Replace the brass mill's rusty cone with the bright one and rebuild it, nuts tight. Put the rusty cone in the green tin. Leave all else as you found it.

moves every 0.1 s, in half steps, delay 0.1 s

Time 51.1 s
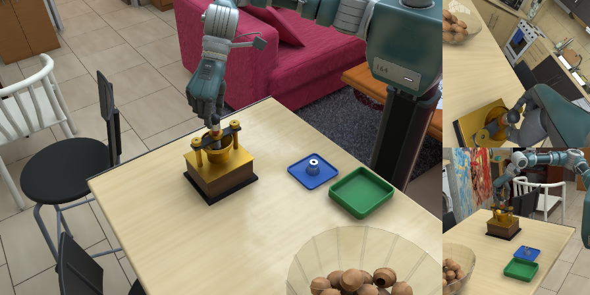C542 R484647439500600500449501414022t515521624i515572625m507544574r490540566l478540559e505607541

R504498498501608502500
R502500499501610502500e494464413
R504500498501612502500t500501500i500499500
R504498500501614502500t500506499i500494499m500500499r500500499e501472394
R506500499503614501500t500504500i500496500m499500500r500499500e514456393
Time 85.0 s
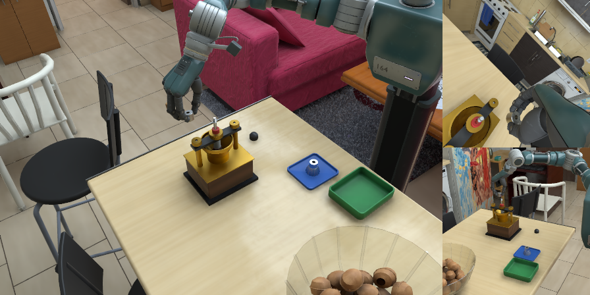C542 R467647444501600501430501429017t514531624i523561625m507563625r490543556l478542551e504609541

R439580521499462503500
R445584518499462503500
R455590516500462500500
R463594514500462500500
R472590510499466503500
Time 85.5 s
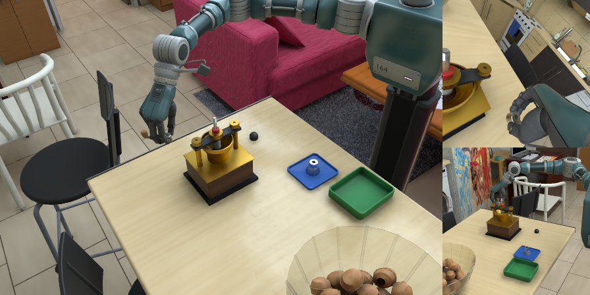C542 R450670449501600500458501409017t514531624i523561625m507563625r490543556l478542551e503620540

R481582506499472503500e493538470
R493568503501482502500t504519494
R498552501501490502500
R503538501
R504526500
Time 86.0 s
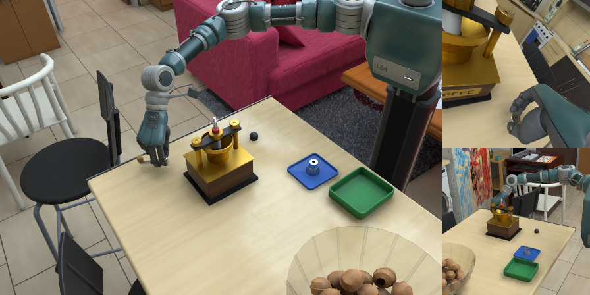C542 R445690451500600500478500402017t515530624i523561625m507563625r490543556l478542551e502629535

R504514500
R503508501t502514496i499494499m499492497
R502504499t500505499i500498500m500497499
R504502500500500500500t500499500i500501500m500501500
R503502501t500499500m500502500
